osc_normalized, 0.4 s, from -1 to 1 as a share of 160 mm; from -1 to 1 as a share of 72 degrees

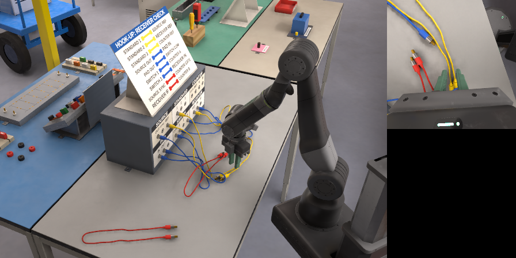R 383 166 42, 0 0 -100, -97 -24 0, 22. Camera -656 863 1136, 72 -36 -60, -44 -90 0

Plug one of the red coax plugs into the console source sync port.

[-0.003, 0.033, -0.157, 0.000, 0.000, 0.000, 0.61]
